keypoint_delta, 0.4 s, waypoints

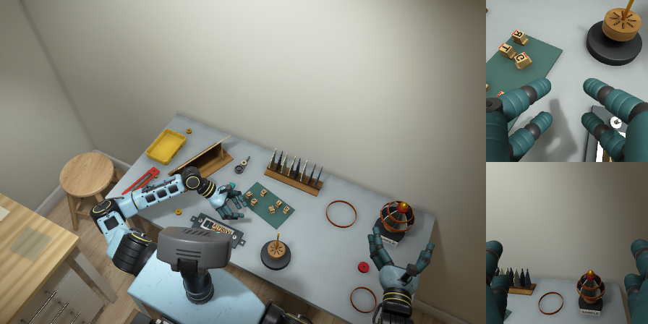R 377 908 422, 30 9 95, 95 7 -30, 112, tips 19 -66 131, 19 66 131, -19 66 131, -19 -66 131. L -28 1271 724, 73 65 -21, -27 0 -96, 28, tips 19 22 131, 19 -22 131, -19 -22 131, -19 22 131. Base. Camera 1366, -1 80 60, 100 1 0

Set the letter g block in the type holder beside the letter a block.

R501500499500501500500500500 L625528495542483606483482614t500500500i500500500m500500500r500500500 B500500500
